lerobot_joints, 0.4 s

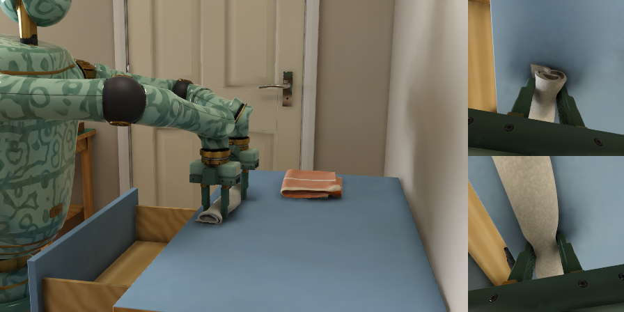R joints 105 -4 -108 68 -108 87 -39, 533 60 816, 1 0 -100, 99 -10 1, 33. L joints 91 43 -87 94 113 -104 -12, 548 230 816, 0 1 -100, 100 -9 0, 32. Torso joints 225. Base. Camera 818 -1167 1217, -19 96 -21, 98 20 1
{"right_j1.pos": 104.8, "right_j2.pos": -4.2, "right_j3.pos": -108.4, "right_j4.pos": 68.0, "right_j5.pos": -107.6, "right_j6.pos": 87.4, "right_j7.pos": -38.7, "right_grip.pos": 30, "left_j1.pos": 91.0, "left_j2.pos": 42.8, "left_j3.pos": -86.8, "left_j4.pos": 93.6, "left_j5.pos": 112.9, "left_j6.pos": -103.8, "left_j7.pos": -11.8, "left_grip.pos": 29, "t1.pos": 225.2, "forward.pos": 0.0, "left.pos": 0.0, "turn_left.pos": 0.0}

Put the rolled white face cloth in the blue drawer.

{"right_j1.pos": 104.7, "right_j2.pos": -4.5, "right_j3.pos": -108.4, "right_j4.pos": 67.5, "right_j5.pos": -107.5, "right_j6.pos": 87.4, "right_j7.pos": -39.0, "right_grip.pos": 18, "left_j1.pos": 90.9, "left_j2.pos": 42.5, "left_j3.pos": -86.8, "left_j4.pos": 93.3, "left_j5.pos": 113.0, "left_j6.pos": -103.8, "left_j7.pos": -11.8, "left_grip.pos": 16, "t1.pos": 225.0, "forward.pos": 0.0, "left.pos": 0.0, "turn_left.pos": 0.0}
